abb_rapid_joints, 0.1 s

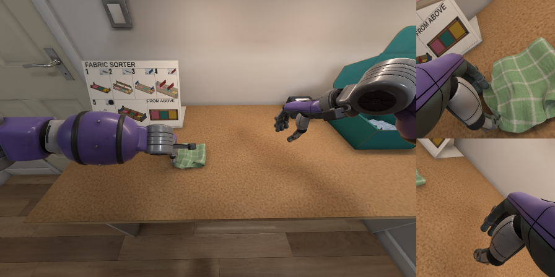R joints 103 73 -68 122 70 -64 30, 502 -241 163, 1 1 -100, 94 35 1, 32, tips 15 23 124, 21 70 125, 4 70 125, -13 71 121. L joints 114 41 -107 114 38 -76 95, 525 139 16, -2 7 -100, -98 -18 1, 51, tips 15 -14 125, 21 -80 125, 4 -80 125, -12 -79 122. Torso joints 363. Base. Head 0 46. Camera 186 0 463, 70 0 -72, 0 -100 0
T_ROB_R: MoveAbsJ [103.4,73.0,-67.6,121.5,70.3,-63.9,30.3], vmax, fine, tool0;
T_ROB_R: g_MoveTo 32.0;
T_ROB_R: Set_thumb [14.8,23.0,124.3];
T_ROB_R: Set_index [20.9,69.9,125.0];
T_ROB_R: Set_middle [3.9,70.1,125.3];
T_ROB_R: Set_ring [-12.7,70.6,121.4];
T_ROB_L: MoveAbsJ [114.3,41.3,-107.5,113.7,38.1,-76.5,94.7], vmax, fine, tool0;
T_ROB_L: g_MoveTo 51.3;
T_ROB_L: Set_thumb [14.9,-13.8,124.5];
T_ROB_L: Set_index [20.7,-80.1,125.2];
T_ROB_L: Set_middle [3.9,-80.0,125.3];
T_ROB_L: Set_ring [-12.1,-79.5,122.0];
Set_torso [363.1];
Set_base [0.0,0.0,0.0];
Set_head [0.0,45.9];

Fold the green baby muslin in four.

T_ROB_R: Set_thumb [14.9,22.9,124.3];
T_ROB_R: Set_index [21.0,69.9,125.0];
T_ROB_R: Set_middle [3.9,70.0,125.3];
T_ROB_R: Set_ring [-12.7,71.3,121.3];
T_ROB_L: MoveAbsJ [114.1,40.4,-107.3,113.7,38.3,-77.0,95.1], vmax, fine, tool0;
T_ROB_L: g_MoveTo 50.4;
T_ROB_L: Set_thumb [14.4,-14.4,124.6];
T_ROB_L: Set_index [21.7,-78.2,125.2];
T_ROB_L: Set_middle [3.8,-80.3,125.3];
T_ROB_L: Set_ring [-12.0,-79.6,122.0];
Set_head [0.0,46.1];
